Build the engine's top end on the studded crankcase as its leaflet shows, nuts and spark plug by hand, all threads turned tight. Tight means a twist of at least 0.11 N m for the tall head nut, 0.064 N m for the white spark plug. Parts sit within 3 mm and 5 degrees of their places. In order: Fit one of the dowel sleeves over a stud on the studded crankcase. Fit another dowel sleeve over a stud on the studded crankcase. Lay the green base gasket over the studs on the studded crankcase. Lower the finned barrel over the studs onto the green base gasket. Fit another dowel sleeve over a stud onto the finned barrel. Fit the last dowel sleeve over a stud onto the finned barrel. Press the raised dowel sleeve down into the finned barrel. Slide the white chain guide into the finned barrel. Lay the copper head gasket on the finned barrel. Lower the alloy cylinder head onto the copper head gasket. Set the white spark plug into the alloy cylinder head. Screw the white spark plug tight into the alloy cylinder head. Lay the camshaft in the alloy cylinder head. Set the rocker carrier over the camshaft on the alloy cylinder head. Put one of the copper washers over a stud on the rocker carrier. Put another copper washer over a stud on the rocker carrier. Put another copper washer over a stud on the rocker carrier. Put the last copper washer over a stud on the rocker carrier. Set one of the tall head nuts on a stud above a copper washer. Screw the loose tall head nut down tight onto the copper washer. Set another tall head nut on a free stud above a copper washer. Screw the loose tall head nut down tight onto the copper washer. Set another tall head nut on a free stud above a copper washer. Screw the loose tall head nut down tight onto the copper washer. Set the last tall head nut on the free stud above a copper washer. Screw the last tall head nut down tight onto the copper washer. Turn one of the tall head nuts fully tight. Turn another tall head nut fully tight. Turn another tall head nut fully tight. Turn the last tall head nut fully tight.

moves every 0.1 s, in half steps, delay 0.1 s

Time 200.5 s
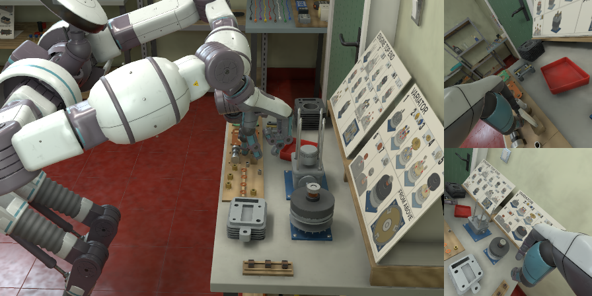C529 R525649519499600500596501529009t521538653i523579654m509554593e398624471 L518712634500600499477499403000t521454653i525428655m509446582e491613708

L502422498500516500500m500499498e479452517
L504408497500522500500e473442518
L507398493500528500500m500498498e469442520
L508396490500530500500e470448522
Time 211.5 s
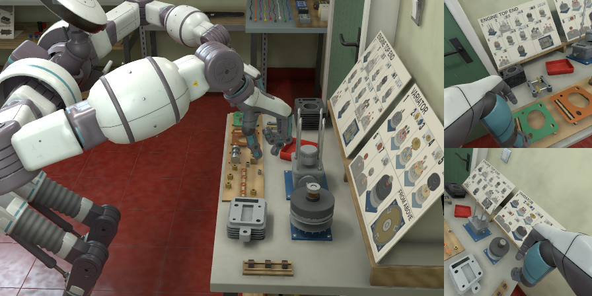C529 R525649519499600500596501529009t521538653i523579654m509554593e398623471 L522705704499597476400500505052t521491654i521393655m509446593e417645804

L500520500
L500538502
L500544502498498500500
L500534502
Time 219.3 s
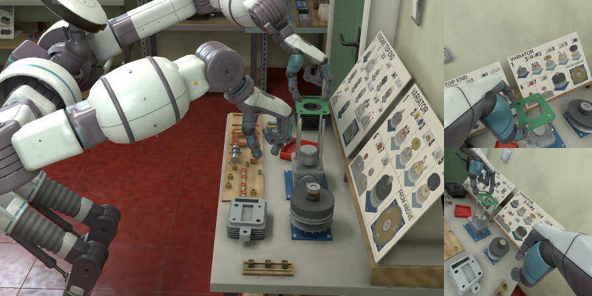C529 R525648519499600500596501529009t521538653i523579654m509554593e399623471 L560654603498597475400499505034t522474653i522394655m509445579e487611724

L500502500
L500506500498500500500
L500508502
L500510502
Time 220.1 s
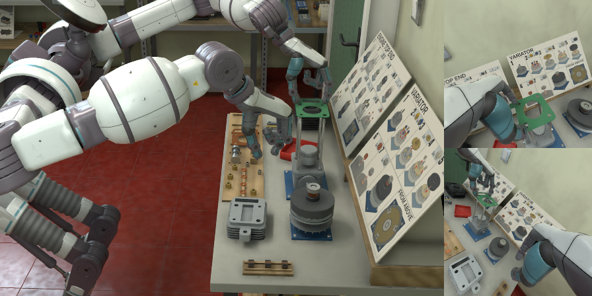C529 R525649519499600500596501529009t521538653i523579654m509554593e398623471 L560656603498597474400499505034t522474653i522394655m509445579e487613725

L500512500
L500512500
L502510500
L502510500
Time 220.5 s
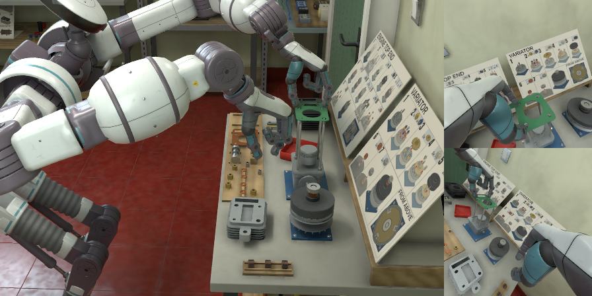C529 R525649519499600500596501529009t521538653i523579654m509554593e398623471 L560659603498596474400499505034t522474653i522394655m509445579e488615725

L500510500
L500510500
L500508500
Le498498502
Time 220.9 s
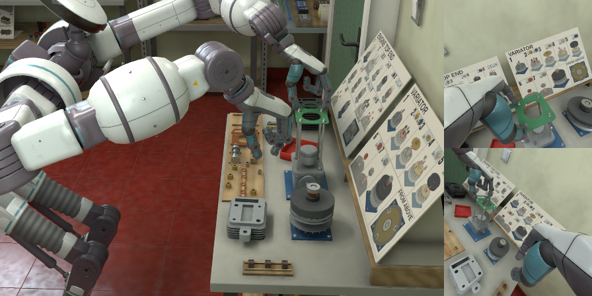C529 R525649519499600500596501529009t521538653i523579654m509554593e398623471 L560661603498596474400499505034t522474653i522394655m509445579e488616725

hold
hold
L500516500494500499500
L500532502492500500500
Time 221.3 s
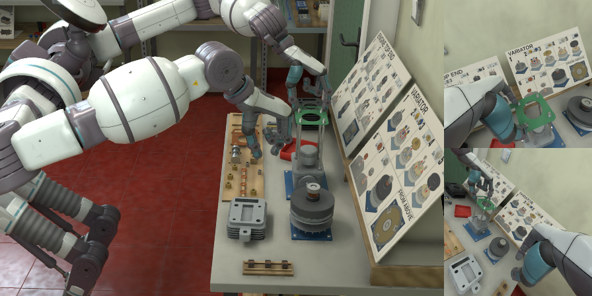C529 R525649519499600500596501529009t521538653i523579654m509554593e398623471 L560662603498596473400500505034t522474653i522394655m509445579e488617726

L501546504492500502500e503528516
L502550502494500501500e502522512
L500554500
L500560500
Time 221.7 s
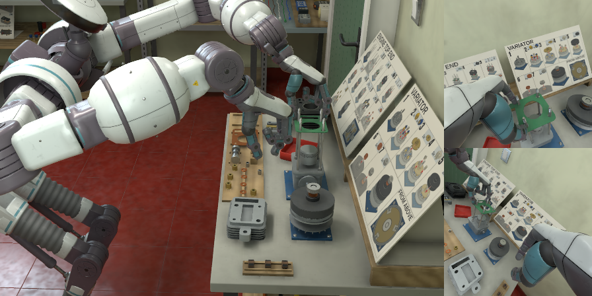C529 R525649519499600500596501529009t521538653i523579654m509554593e398623471 L560670603498595468400499505035t522474653i522394655m509445579e488621729

L502562500
L502560500e506528501
L500554500e504524501
L500548500e503520504
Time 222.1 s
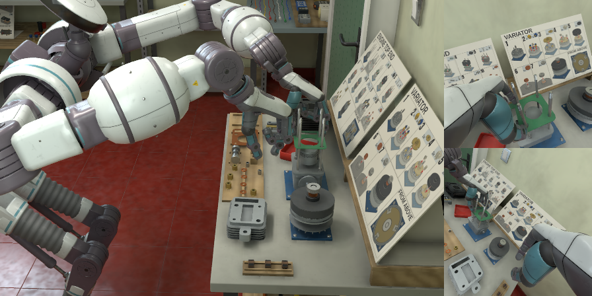C529 R525649519499600500596501529009t521538653i523579654m509554593e398623471 L560683603498595468400499505035t522474653i522394655m509445579e490627729

L500542500
L500534500
L500528500
L500526500
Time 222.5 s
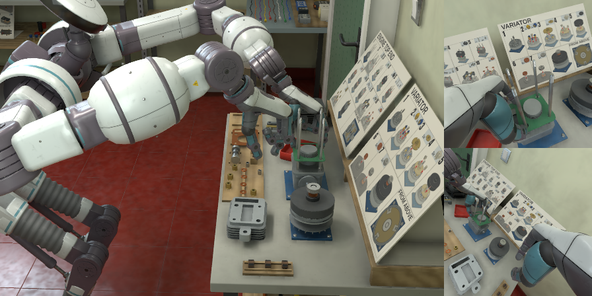C529 R525649519499600500596501529009t521538653i523579654m509554593e399624471 L560693603498595468400499505034t522474653i522394655m509445579e491633730

L500518500
hold
hold
hold
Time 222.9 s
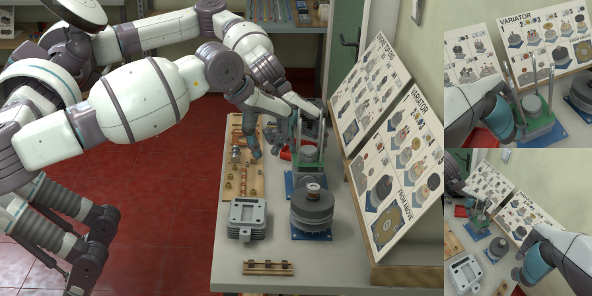C529 R525649519499600500596501529009t521538653i523579654m509554593e399624471 L560696603498595468400499505034t522474653i522394655m509445579e491634730

L500504500
L502508500
L502508502
L500504502
hold
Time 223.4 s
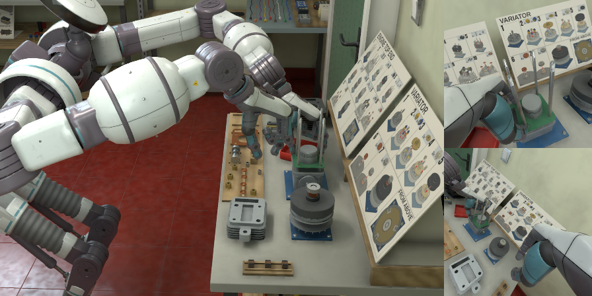C529 R525649519499600500596501529009t521538653i523579654m509554593e399624471 L560697603498595468400499505035t522474653i522394655m509445579e491635730

L500504500
hold
L500504498
hold
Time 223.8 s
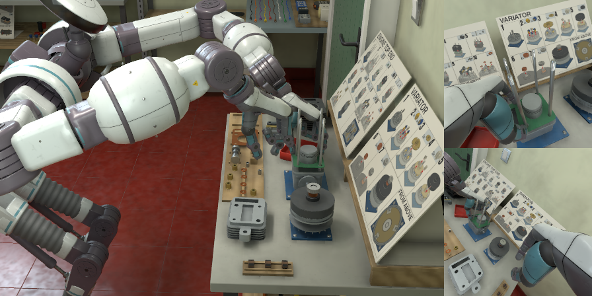C529 R525649519499600500596501529009t521538653i523579654m509554593e399624471 L560697603498595468400499505034t522474653i522394655m509445579e491635730

L502504500
hold
L502502502
L500502502
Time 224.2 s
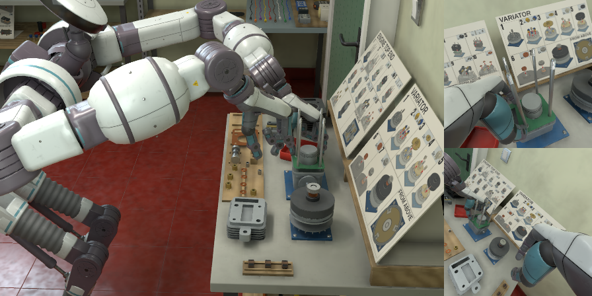C529 R525649519499600500596501529009t521538653i523579654m509554593e399624471 L560698603498595468400499505035t522474653i522394655m509445579e491635730

Le498496502
L500504500
hold
hold
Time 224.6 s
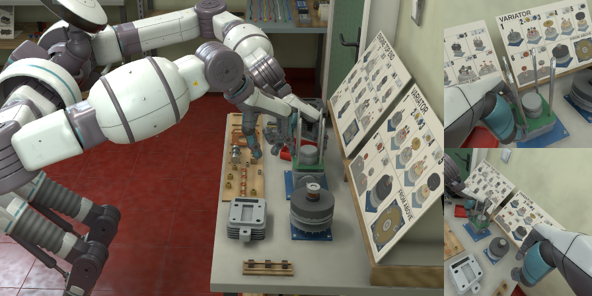C529 R525649519499600500596501529009t521538653i523579654m509554593e399623471 L560698604498595468400499505034t522474653i522394655m509445579e491635730

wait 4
L498502500
L498502498
hold
L502500498
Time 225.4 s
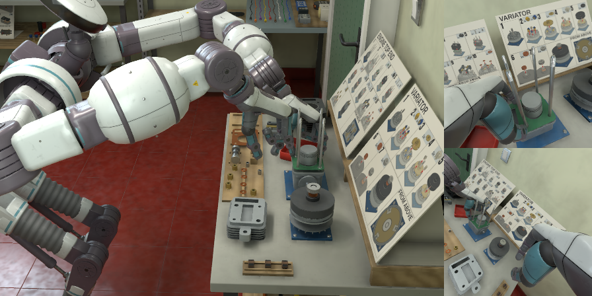C529 R525649519499600500596501529009t521538653i523579654m509554593e398623471 L560699603498595468400499505034t522474653i522394655m509445579e491635730

L504500499
hold
L500500502
hold
L498502502
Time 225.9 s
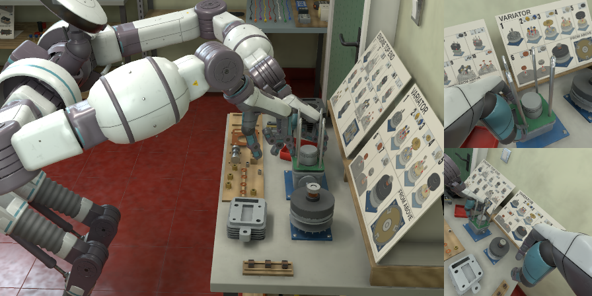C529 R525649519499600500596501529009t521538653i523579654m509554593e398623471 L560699603498595468400499505035t522474653i522394655m509445579e491635730

L500502500
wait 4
L500502502
L498502500
hold
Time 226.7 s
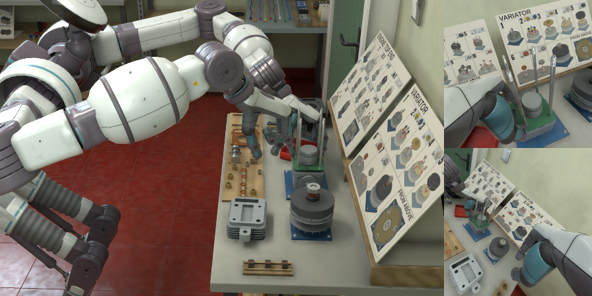C529 R525649519499600500596501529009t521538653i523579654m509554593e398623471 L560699604498595468400499505034t522474653i522394655m509445579e491635730

L498502498
L499502496
L501504496
L504504499
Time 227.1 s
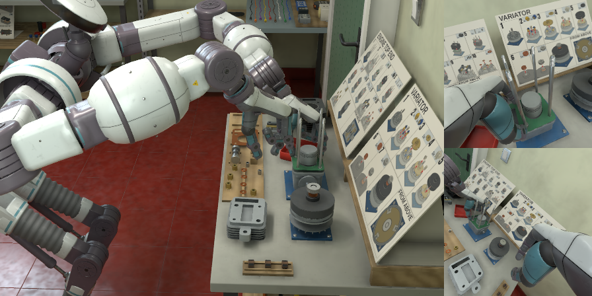C529 R525649519499600500596501529009t521538653i523579654m509554593e399623471 L560699603498595468400499505034t522474653i522394655m509445579e491636730

L504504501
hold
L500504502
L498504502
